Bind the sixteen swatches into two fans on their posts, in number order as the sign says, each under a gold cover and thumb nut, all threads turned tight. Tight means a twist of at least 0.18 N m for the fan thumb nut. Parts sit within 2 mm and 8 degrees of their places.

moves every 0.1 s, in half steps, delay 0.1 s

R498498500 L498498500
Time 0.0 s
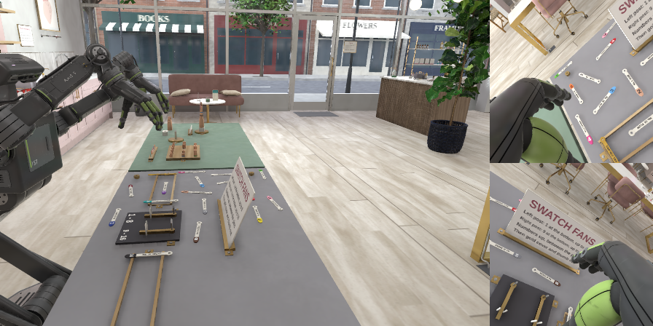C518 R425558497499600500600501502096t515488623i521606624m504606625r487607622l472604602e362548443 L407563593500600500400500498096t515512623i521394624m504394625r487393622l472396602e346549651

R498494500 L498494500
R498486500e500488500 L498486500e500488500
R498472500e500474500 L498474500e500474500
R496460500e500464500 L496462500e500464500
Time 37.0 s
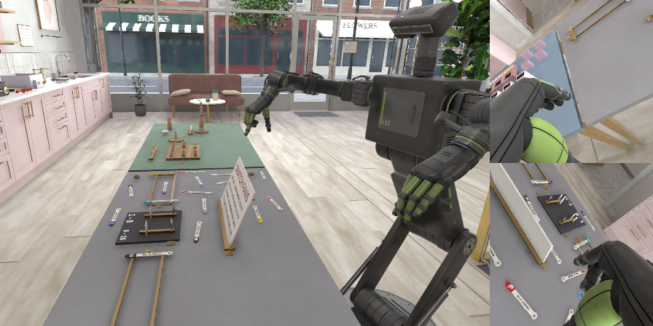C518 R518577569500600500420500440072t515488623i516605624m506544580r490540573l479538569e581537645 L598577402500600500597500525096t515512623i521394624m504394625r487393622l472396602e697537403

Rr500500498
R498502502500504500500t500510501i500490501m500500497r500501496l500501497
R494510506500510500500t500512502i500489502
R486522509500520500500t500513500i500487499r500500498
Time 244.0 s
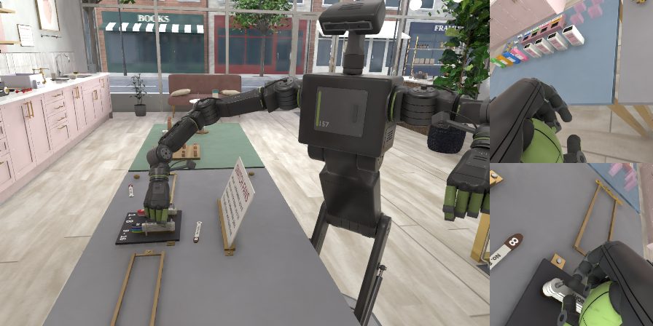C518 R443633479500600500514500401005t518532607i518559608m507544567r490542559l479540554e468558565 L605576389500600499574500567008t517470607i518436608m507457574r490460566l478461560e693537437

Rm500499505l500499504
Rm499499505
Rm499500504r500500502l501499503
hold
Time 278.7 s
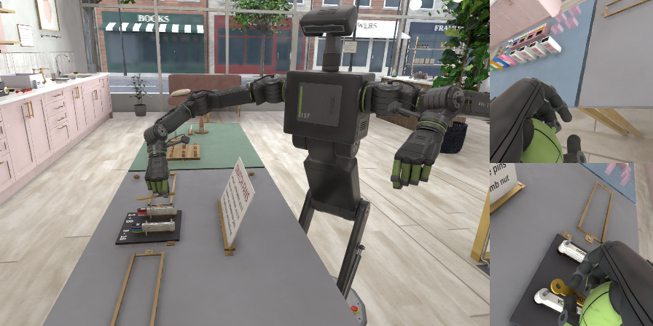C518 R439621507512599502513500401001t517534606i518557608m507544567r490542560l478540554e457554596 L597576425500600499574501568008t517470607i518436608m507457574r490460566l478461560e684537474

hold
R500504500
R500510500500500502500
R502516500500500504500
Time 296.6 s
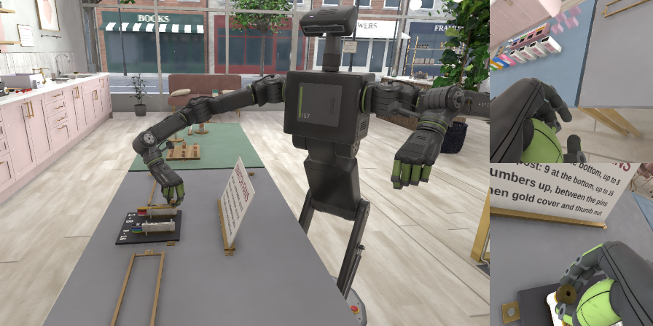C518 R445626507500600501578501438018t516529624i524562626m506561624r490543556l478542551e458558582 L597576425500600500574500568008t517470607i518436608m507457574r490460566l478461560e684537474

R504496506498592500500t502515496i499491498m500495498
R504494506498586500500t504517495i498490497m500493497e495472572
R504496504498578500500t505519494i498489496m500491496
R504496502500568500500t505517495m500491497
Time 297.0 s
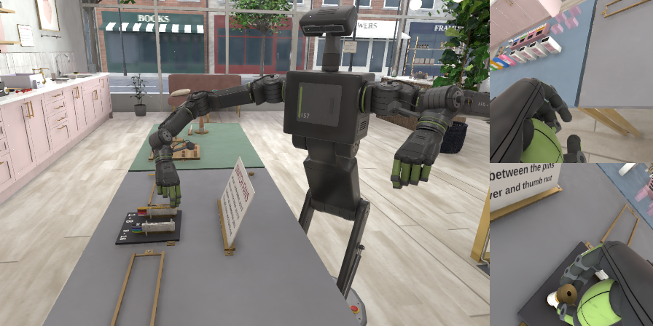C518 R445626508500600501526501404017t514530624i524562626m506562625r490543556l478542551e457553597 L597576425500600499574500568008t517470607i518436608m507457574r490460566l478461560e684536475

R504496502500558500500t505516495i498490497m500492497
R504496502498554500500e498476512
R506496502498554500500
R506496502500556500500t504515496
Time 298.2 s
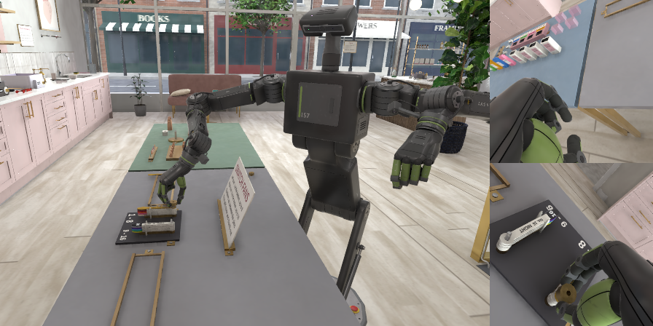C518 R445626508501600500403501477018t516530624i524563626m506562625r490543556l478542551e458558588 L597576425500600499574500568008t517470607i518436608m507457574r490460566l478461560e684536474

R504496498500606502500t504511497
R502496496502608500500t504514496i498491497m499494497
R502494498502584500500t502507499i499495499m500497499
R502494498500542500500t500501500i500501500m501500500
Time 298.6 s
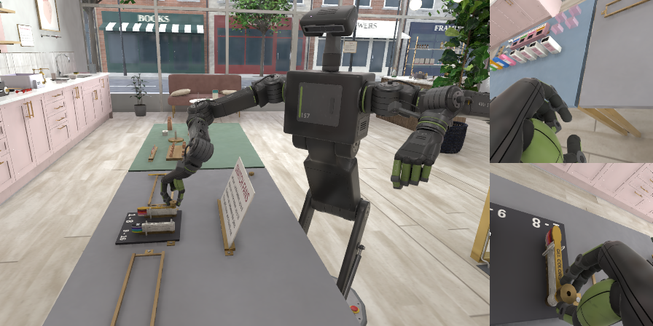C518 R445626508500600500412500547018t515529624i524563626m506562625r490543556l478542551e462563571 L597576425500600499574500568008t517470607i518436608m507457574r490460566l478461560e684537474

R502494498t500498500i500502500m501502500
R502494500t501496500i500504500m500504500
Rt501493500i500508500m500506500r500499502l500500501
Rt500495500i500506500m499506500r500500504l501498505
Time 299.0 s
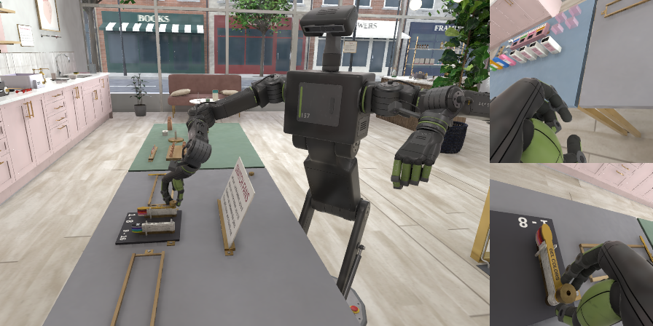C518 R445626507500600500414500551028t516525625i524568626m507567625r490543557l478542552e462564569 L597576425500600499574501568008t517470607i518436608m507457574r490460566l478461560e684537474

Rt499498500i499503500r500499504l500499503
Ri499500499m500501500r500497504l501498504
Rr500498504l501498503
R498498504r500499505l501499504
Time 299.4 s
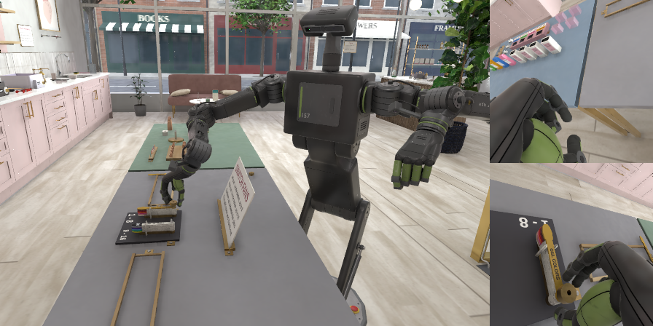C518 R445626507500600500414500551033t515523625i523571625m506571625r490540562l479539557e462564569 L597576425500600499574500568008t517470607i518436608m507457574r490460566l478461560e684537474

Rl500500502
R500498504l500500501
Rl500500501
hold
R500498504500492500500
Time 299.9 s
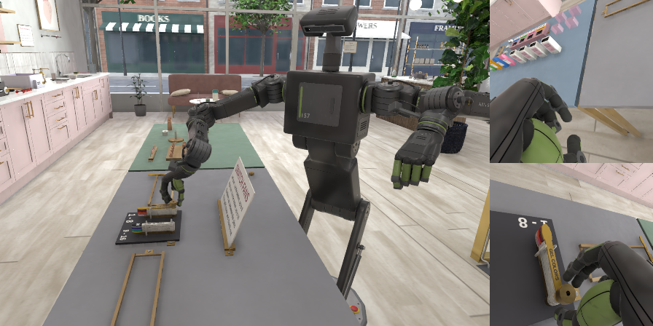C518 R445626508500600500414500551033t515523625i523571625m506571625r490540566l478539560e462564570 L597576425500600499574500568008t517470607i518436608m507457574r490460566l478461560e684537474

R498498504500456500500e487484532
R498496506500418500500
R498496506500398500500
R500496504500394500500e481466587
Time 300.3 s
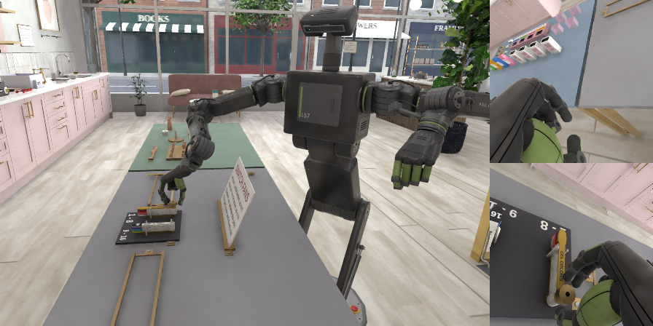C518 R445625508500600501400500504033t515523625i523571625m506571625r490540566l478539560e459559581 L597576425500600499574501568008t517470607i518436608m507457574r490460566l478461560e684536474

R500498504500394500500
R502498502500394500500
R500498502498394500500
R500498502498400500500e498464548
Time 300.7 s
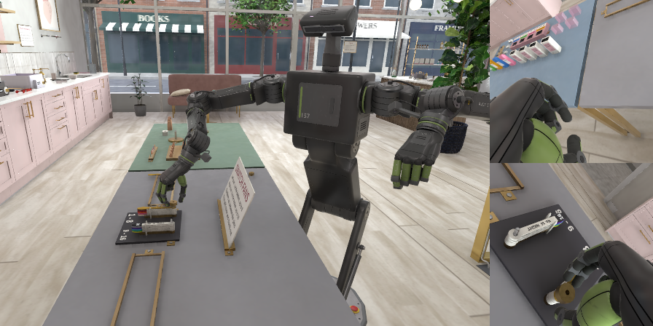C518 R445626508500600501427501432033t515523625i523571625m506571625r490540566l478539560e457553598 L597576425500600499574500568008t517470607i518436608m507457574r490460566l478461560e684537474

R498496502498416500500
R498496500498432500500
R500498502500442500500
R500496502500446500500
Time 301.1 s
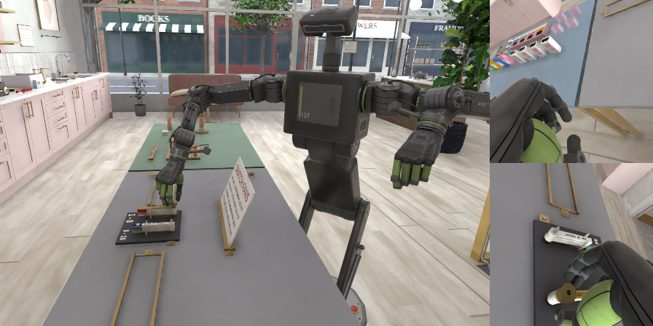C518 R445626508500600501472501404033t515523625i523571625m506571625r490540566l478539560e457548601 L597576425500600499574500568008t517470607i518436608m507457574r490460566l478461560e684536474

R498496502500446500500
R498498502498446500500
R500498502498448500500
R502500502500444500500e503536480
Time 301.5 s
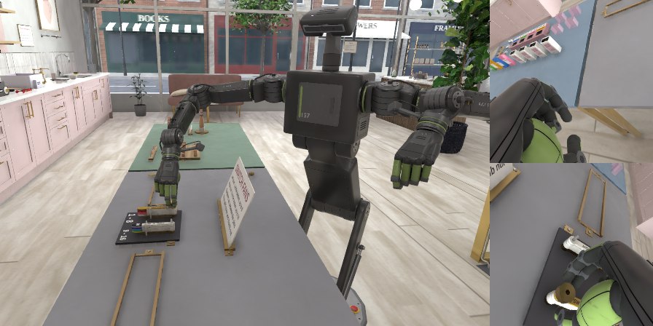C518 R444625508500600500511500401033t515523625i523571625m506571625r490540566l478539560e456548599 L597576425500600499574500568008t517470607i518436608m507457574r490460566l478461560e684536474

R502498500500428500500e507556468
R502500502500414500500t500505500i500498500m500496500
R502500502500404500500t500506500i500490500m500495500
R502500500500398500500t500506500m500495500
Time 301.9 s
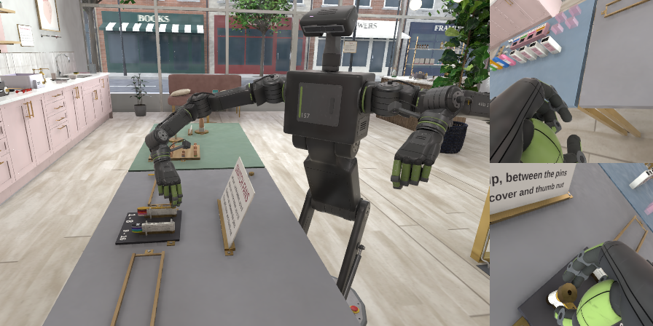C518 R444626508500600500565500424026t515527625i524567625m506568625r490540566l478539560e458558589 L597576425500600499574500568008t517470607i518436608m507457574r490460566l478461560e684537474

R502500502500428500500t500505500i500495500m500501500
Rt500503499i500500499m500499500
R500500504502528502500t501515495i499495498m500493497r500500498l501501498
R500500504500576502500t502526490i498489496m499487495r500500497
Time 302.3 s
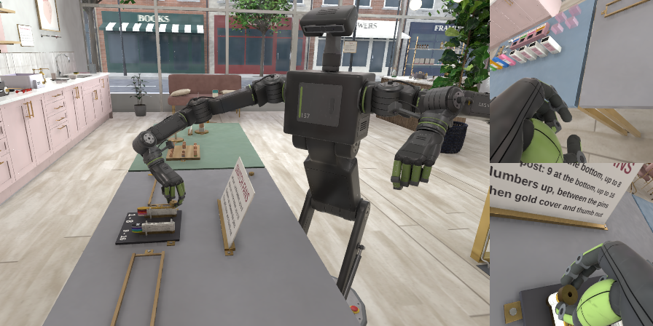C518 R445626508500600501580500441019t515530624i524563625m506565625r490540565l479539559e459559582 L597576425500600499574500568008t517470607i518436608m507457574r490460566l478461560e684537474

R500498504498594500500t504533485i498484494m499484493r500500497l501500497
R500496502498592500500t503529488i498485495m499485494r500500497l500500497
R498496502500582500500t504531486i497484494m499483492r500500497e498472556
R498496502500572502500t504529486r500500497l501500498
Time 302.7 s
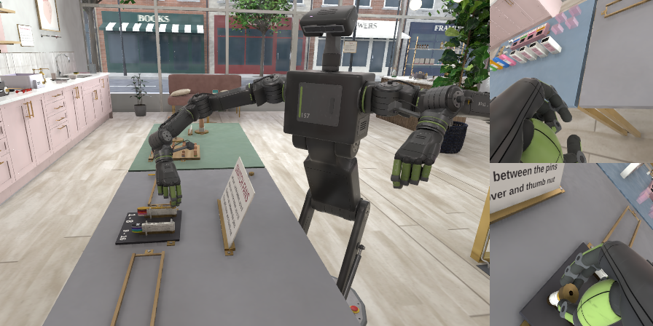C518 R445626508500600501528501404015t515533623i524562625m506565625r490540561l479540555e458556598 L597576425500600499573501568008t517470607i518436608m507457574r490460566l478461560e684537474

R498496502500566502500t504527488i498486495m500485493r500500497l501501498
R498496502498562500500t503525489m501486494l500501498
R498496502498560500500t502523491i498488496m500487495r500501497l500500498
R498496502500560500500t502521492m499488495l500500498
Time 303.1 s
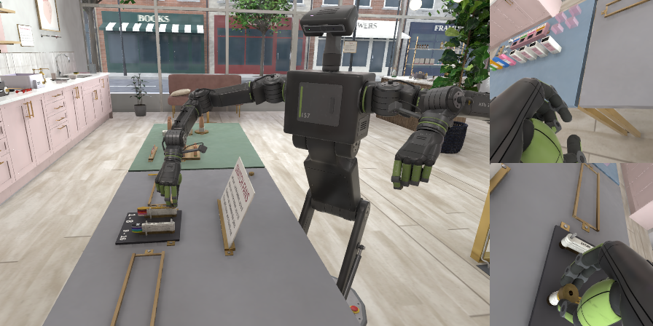C518 R445626508500600501482501402016t515533623i524562625m506565625r490540558l479540553e458553603 L597576425500600499574500568008t517470607i518436608m507457574r490460566l478461560e684536474

R498496502500562500500i498489496l500501498
R498498502500568502500t501514495i499492497m500491496r499501499
R496498504500582502500t502516494i498491497m500490496l500501499
R496496504500592500500t502519493i498490496m500489495r500502499
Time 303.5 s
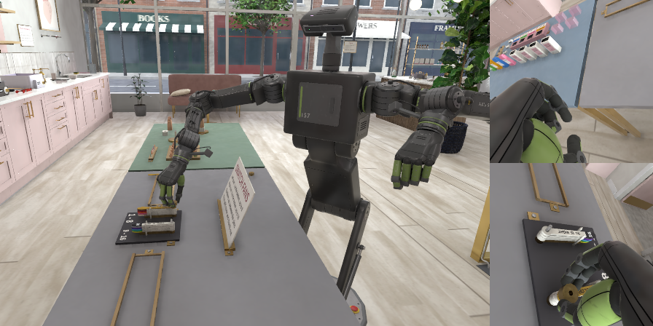C518 R445626508500600500436501423016t515532623i524563625m506565625r490541556l478541551e458557601 L597576425500600499574500568008t517470607i518436608m507457574r490460566l478461560e684536474

R496496504500602500500
R496496504500606500500t501525490i498486495m500486494
R496496506500608500500t502529488i497485495m499485494e511536414
R496496506502606500500t502531487i497484495m499484493
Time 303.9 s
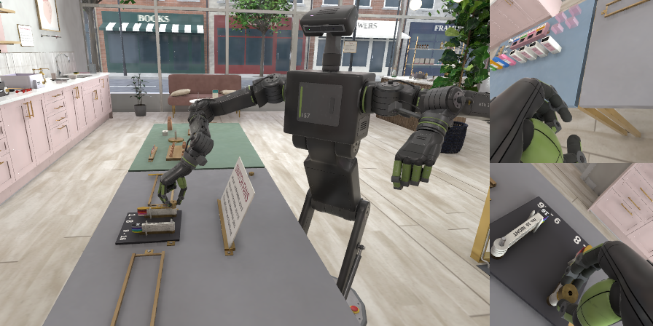C518 R445626507501600499401501488016t516532624i524562624m506564624r490543556l478542551e460565587 L597576425500600499573500568008t517470607i518436608m507457574r490460566l478461560e684537474

R498496506502608500500
R500498508502598500500t501522492i499489497m500489496e525522417
R500498510502560500500t500507498i500497499m500497499e516508451
Rt500499500i500502500m500501500
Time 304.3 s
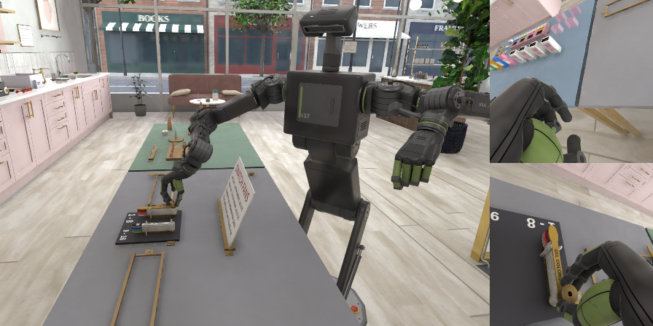C518 R445626507500600500413500550017t516531624i524562625m506564625r490543556l478542551e464570571 L597576425500600500574500568008t517470607i518436608m507457574r490460566l478461560e684536475

Rt500497500i499504500m500503500
R500498506t500495500i499506500m500506500
Rt498495499i500507500r500497503l500499501
Rt498496499i500504500r500498506l500498505
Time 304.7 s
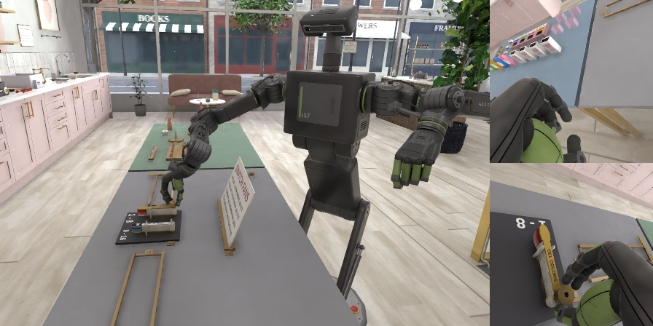C518 R445626508499600500414499552029t516524624i523568625m506569625r490542556l478541551e465570571 L597576425500600499574501568008t517470607i518436608m507457574r490460566l478461560e684536475

R502500500t498498500r500499505l500499504
R502498502500490500500r500500503l501499506
R502496502500452500500r500500502
R500496504500414500500t500501500r500500502l501499504
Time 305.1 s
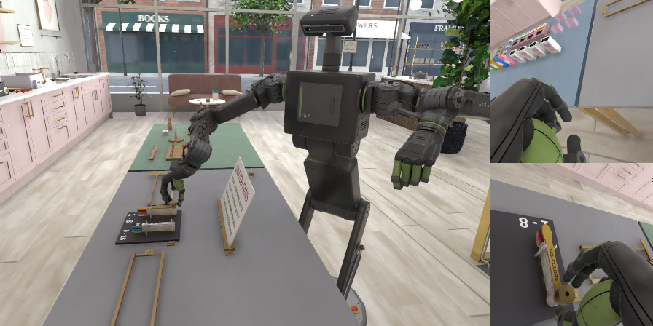C518 R445626508500600500408499538032t515522624i523570625m506570625r490540562l479539558e463569574 L597576425500600500574500568008t517470607i518436608m507457574r490460566l478461560e684536474

R500496504500398500500i500501500r500500502l500500502
R500498504500394500500r500500502e479462589
R500498502500392500500r500500502
R502498502500392498500
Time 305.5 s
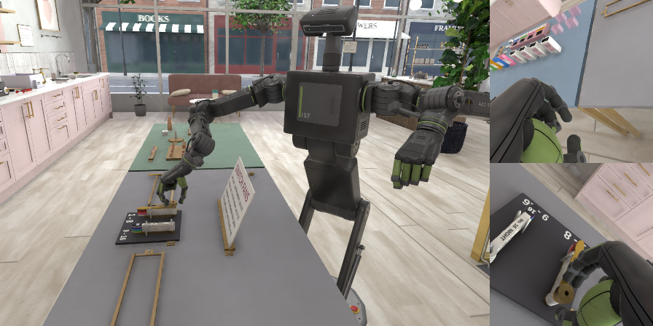C518 R445626508500600501407500464032t515523624i523571625m506570625r490540565l479539560e459562592 L597576425500600499574501568008t517470607i518436608m507457574r490460566l478461560e684536474

R502498502500394498500
R502498502498400498500e494460546
R500496502498416500500
R498496502498430500500
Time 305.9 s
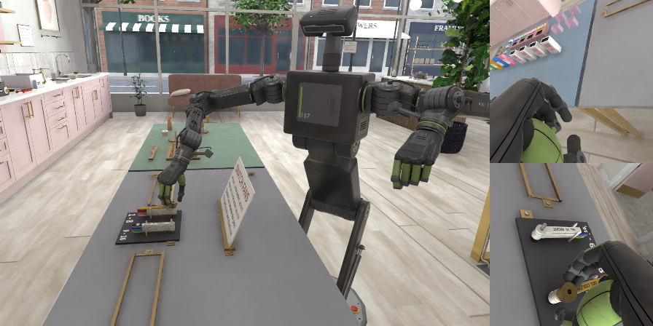C518 R445626509500600502454501411032t515523624i523571625m506570625r490540565l479539560e458554603 L597576425500600499574500568008t517470607i518436608m507457574r490460566l478461560e684537474

R498496500498438500500
R498498502498440500500
R498498502500440500500
R500498500500442500500
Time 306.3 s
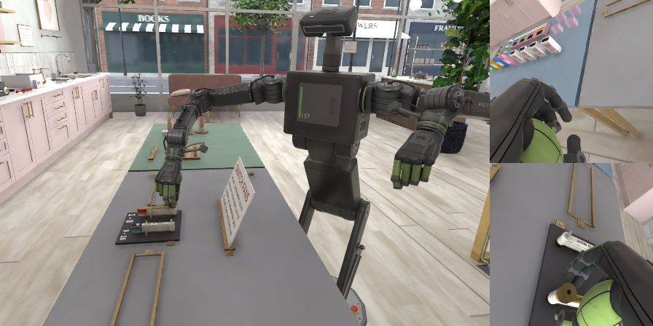C518 R445626509500600501497501400032t515523624i523571625m506570625r490540565l479539560e457552602 L597576425500600499574500568008t517470607i518436608m507457574r490460566l478461560e684537474

R500496500500440500500
R502498502500428500500e505538464
R502498502500416500500e508550446
R502502502500404500500t500504500i500491500m500496500
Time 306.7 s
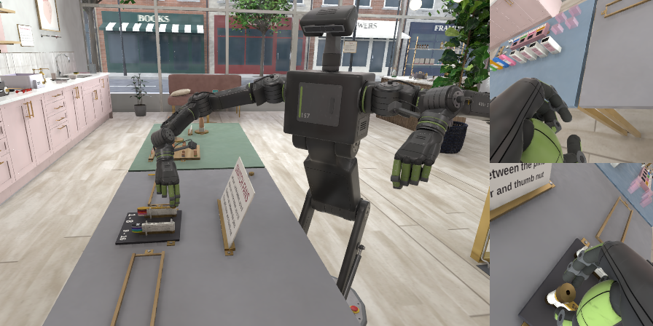C518 R445626508500600501547501412032t515523624i523571625m506570625r490540565l479539560e458559595 L597576425500600499574501568008t517470607i518436608m507457574r490460566l478461560e684537474

R502502502500398500500
R502500500500422500500t500504500i500496500m500496500
R502500502500462500500t500504500i500497500m500501500
hold
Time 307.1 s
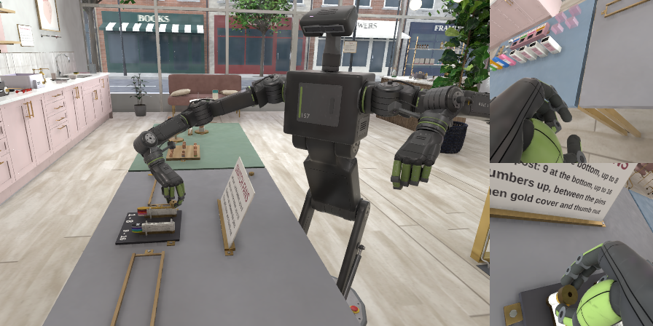C518 R445626508500600500586500448022t515528624i523563625m506566625r490540565l479539560e460562579 L597576425500600500574500568008t517470607i518436608m507457574r490460566l478461560e684537474

Rt500504500
Rt501507498i500497499m500496499
Rt502517494i499491497m500490497r500500497l500500497
R500498500t502517494i499490497l501500497
